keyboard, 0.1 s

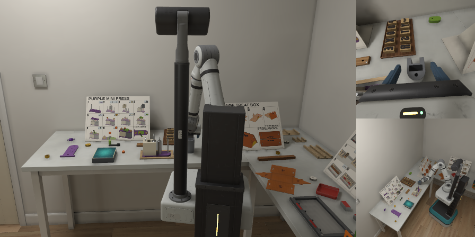R 77 609 1587, 1 68 73, 100 0 -2, 80. Base. Camera 711, 0 30 95, 100 -1 0

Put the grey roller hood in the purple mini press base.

> f7 w3
